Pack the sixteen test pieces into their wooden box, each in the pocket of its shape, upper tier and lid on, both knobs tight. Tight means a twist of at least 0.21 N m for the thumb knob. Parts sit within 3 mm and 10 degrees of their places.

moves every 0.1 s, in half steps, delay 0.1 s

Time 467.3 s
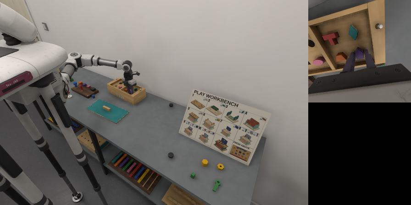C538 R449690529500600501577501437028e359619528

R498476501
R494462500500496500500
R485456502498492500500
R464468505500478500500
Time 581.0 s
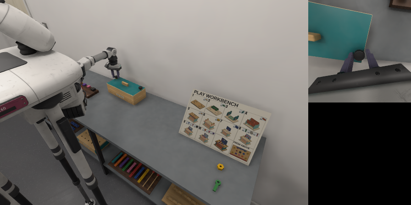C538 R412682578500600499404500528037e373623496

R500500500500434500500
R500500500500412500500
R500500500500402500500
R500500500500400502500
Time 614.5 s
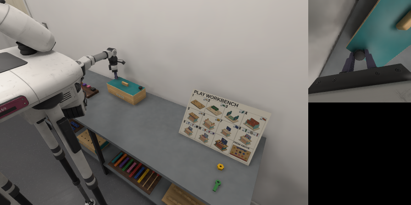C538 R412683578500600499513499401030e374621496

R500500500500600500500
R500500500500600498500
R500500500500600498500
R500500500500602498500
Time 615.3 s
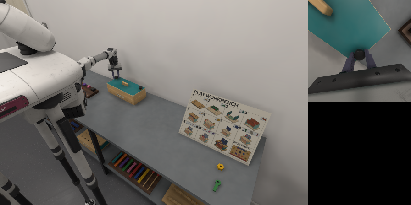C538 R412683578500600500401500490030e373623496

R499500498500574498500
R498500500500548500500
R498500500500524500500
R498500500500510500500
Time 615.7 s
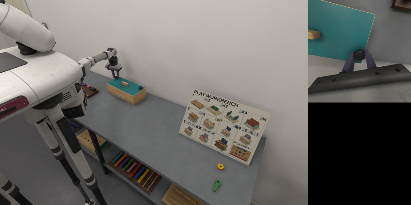C538 R412683578500600500403500526030e373623496

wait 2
R498500500500502502515
R498500500500502502507
hold
R498500500500502500500
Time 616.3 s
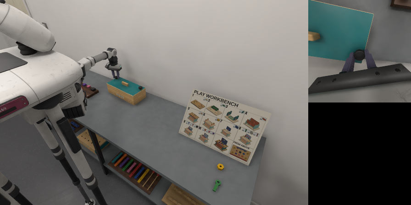C538 R412683578500600500404500527030e373623496

hold
hold
hold
hold
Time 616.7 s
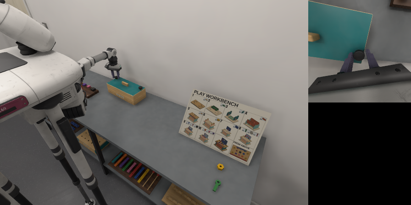C538 R412683578500600500404500528037e373623496

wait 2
R500494500
R500484500
R500462500
R500440500
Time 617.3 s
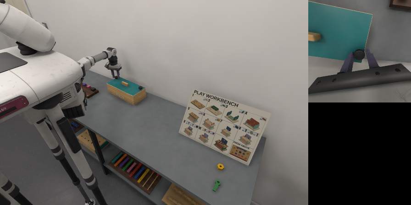C538 R412681578500600500404500528037e373623496

R500424500
R500420502
R500424502
R500432500
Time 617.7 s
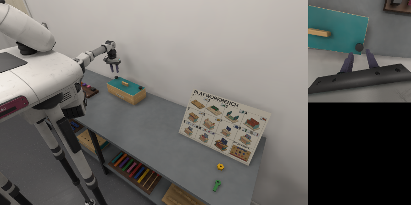C538 R412664578501600500404501528037e375614496

R500446500
R500460500
R500478500
R500490502
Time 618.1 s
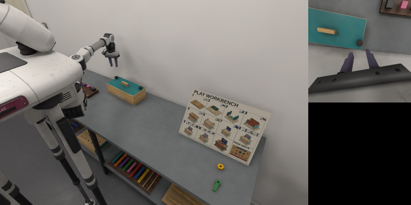C538 R412654578501600500404501528037e378610495

hold
R500500500
hold
hold
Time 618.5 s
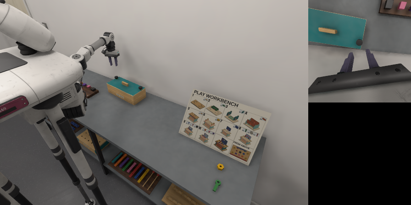C538 R412653578501600500404501528037e378609495

hold
hold
hold
hold
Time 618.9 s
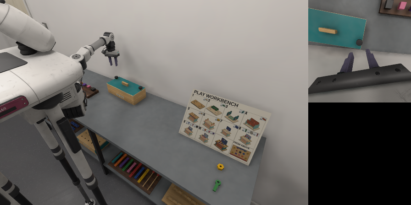C538 R412653578501600500404501528037e378609495

hold
hold
hold
hold
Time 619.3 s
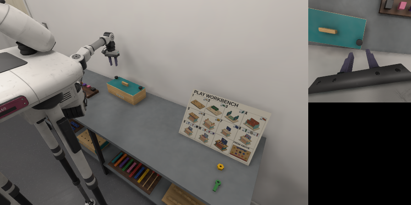C538 R412653578501600500404501528037e378609495

done
